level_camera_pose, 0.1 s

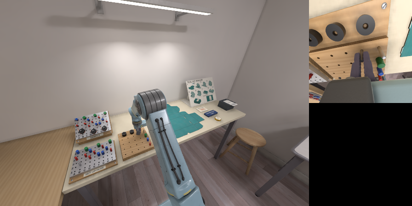R -124 582 568, 0 100 0, 91 0 42, 7. Camera 609, 0 50 87, 100 0 0
R469646392500600500591500542007

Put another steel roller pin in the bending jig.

R469644392500600500591500542000
